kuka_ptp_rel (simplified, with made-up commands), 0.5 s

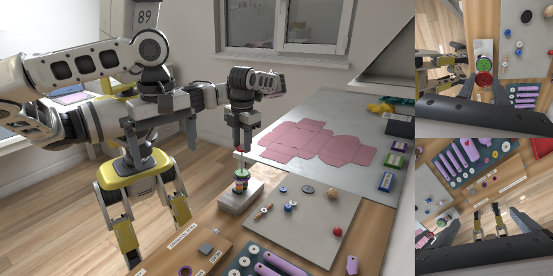R joints 129 17 -98 84 -53 98 -113, 402 -36 1106, 0 0 -100, 0 -100 0, 110. L joints 96 68 -69 132 -70 107 -19, 300 246 985, 0 0 -100, 100 5 0, 37. Torso joints 327. Base. Camera 847 -198 1369, -77 45 -45, 53 85 -6

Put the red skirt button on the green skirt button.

R: PTP_REL {A1 -0.04, A2 0.08, A3 -0.02, A4 0.18, A5 -0.04, A6 -0.11, A7 0.06}
L: PTP_REL {A1 -6.72, A2 2.80, A3 -6.20, A4 3.94, A5 -10.08, A6 -7.85, A7 -1.48}
L: GRIP(0.0)
